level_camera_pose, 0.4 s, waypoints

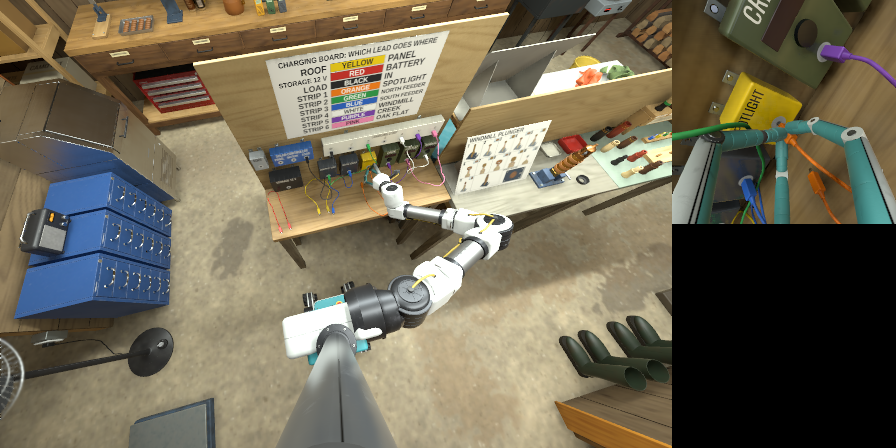R 171 966 690, -20 54 81, 13 84 -53, 2, tips 0 -2 195, 10 2 198, -10 3 198. Base. Camera 1049, 0 93 38, 100 1 0
R543742422480554581513584447002t500500500i500500500m500500500 B500500500

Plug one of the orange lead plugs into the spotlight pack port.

R542741424480554581513584447014t500509496i476489489m524489490
